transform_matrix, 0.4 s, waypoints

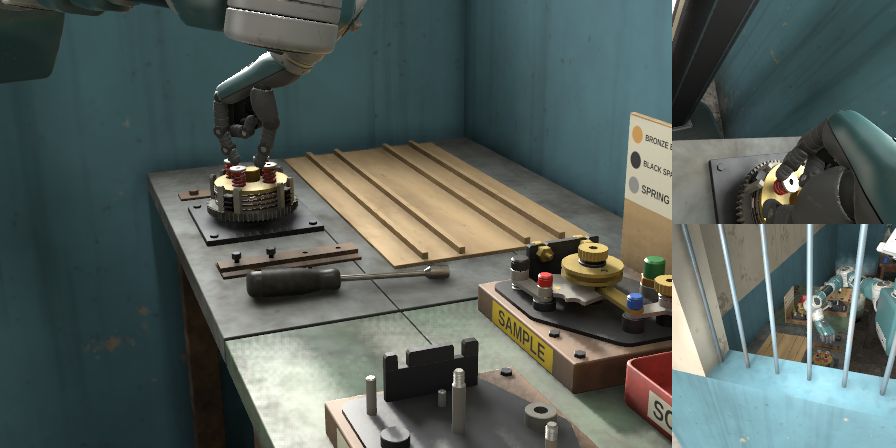R 298 -148 103, -2 5 -100, -60 80 5, 9, tips 15 29 124, 15 63 125, 6 44 74, -10 41 66, -21 39 60. Base. Camera -208 -1208 411, 49 81 -33, 85 -52 -3
matrix: -0.802 -0.597 -0.020 0.298 -0.597 0.800 0.050 -0.148 -0.014 0.052 -0.999 0.103; gripper: 0.009; thumb: 0.015 0.029 0.124; index: 0.015 0.063 0.125; middle: 0.006 0.044 0.074; ring: -0.010 0.041 0.066; little: -0.021 0.039 0.060
base: 0.000 0.000 0.000

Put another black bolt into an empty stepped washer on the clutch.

matrix: -0.698 -0.715 -0.033 0.274 -0.716 0.698 0.032 -0.249 0.000 0.046 -0.999 0.056; gripper: 0.010; index: 0.015 0.064 0.125; ring: -0.010 0.041 0.065; little: -0.021 0.039 0.059
base: 0.000 0.000 0.001
